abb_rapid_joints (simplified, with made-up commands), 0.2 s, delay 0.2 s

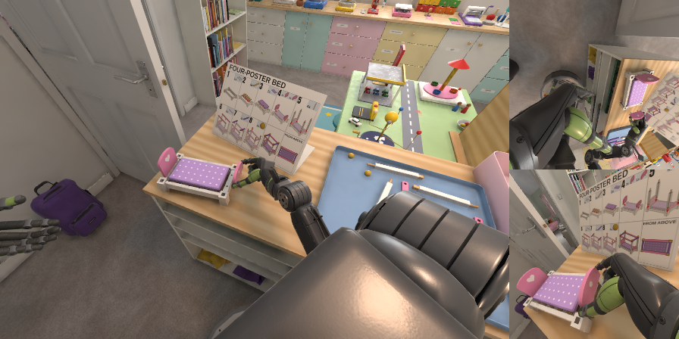R joints -15 2 15 126 18 -46 58, 452 -268 101, 67 53 -51, 62 -78 1, 58, tips 14 -3 125, 15 97 126, 6 45 63, -10 42 56, -22 42 51. L joints -65 135 43 80 162 -62 72, 504 174 246, -24 -96 -18, -18 -14 97, 96, tips 15 12 123, 21 -106 124, 4 -106 125, -13 -107 122, -28 -104 102. Torso joints 454. Base. Head -37 49. Camera 84 -46 619, 52 -39 -76, -61 -80 0
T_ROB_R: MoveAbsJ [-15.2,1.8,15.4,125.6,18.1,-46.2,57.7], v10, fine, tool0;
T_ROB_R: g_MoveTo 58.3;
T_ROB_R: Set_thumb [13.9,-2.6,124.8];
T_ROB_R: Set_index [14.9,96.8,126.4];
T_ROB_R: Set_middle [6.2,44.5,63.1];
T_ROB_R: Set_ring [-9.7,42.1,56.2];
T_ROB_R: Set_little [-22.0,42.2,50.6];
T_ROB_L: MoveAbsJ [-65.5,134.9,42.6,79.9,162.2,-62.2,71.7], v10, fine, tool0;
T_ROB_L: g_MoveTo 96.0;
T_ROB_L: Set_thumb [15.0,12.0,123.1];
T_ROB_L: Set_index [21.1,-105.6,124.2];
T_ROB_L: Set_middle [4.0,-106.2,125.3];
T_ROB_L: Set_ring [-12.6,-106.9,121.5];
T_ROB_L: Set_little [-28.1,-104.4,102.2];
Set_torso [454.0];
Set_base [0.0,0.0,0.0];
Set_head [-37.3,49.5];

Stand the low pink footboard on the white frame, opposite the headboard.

T_ROB_R: MoveAbsJ [-11.9,3.5,8.9,120.7,10.2,-43.1,65.5], v150, fine, tool0;
T_ROB_R: g_MoveTo 42.9;
T_ROB_R: Set_thumb [14.1,7.4,126.0];
T_ROB_R: Set_index [15.0,88.4,128.1];
T_ROB_R: Set_middle [6.3,44.6,63.0];
T_ROB_R: Set_ring [-9.8,42.3,56.2];
T_ROB_R: Set_little [-21.7,42.2,50.5];
T_ROB_L: MoveAbsJ [-65.3,134.8,42.5,80.1,162.1,-62.1,71.7], v10, fine, tool0;
Set_base [-0.1,0.0,0.0];
